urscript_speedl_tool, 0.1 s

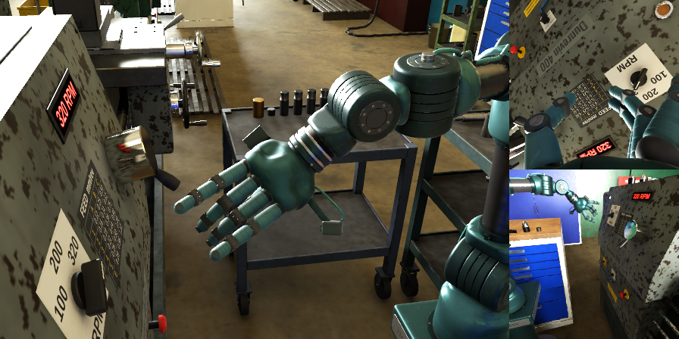R -42 403 554, -74 66 -16, -25 -49 -84, 50, tips 0 -38 145, 35 103 129, 12 30 147, -12 30 147, -35 103 129. Camera 1685, 0 49 87, 100 -1 0

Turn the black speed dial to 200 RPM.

speedl(in_tool([0.025, 0.131, 0.068, -0.37, -0.44, 0.47]), a=5)
rq_move(173)
set_thumb([0.000, -0.073, 0.019])
set_index([0.000, 0.040, -0.020])
set_middle([0.000, 0.085, 0.019])
set_ring([0.000, 0.085, 0.019])
set_little([0.000, 0.040, -0.020])
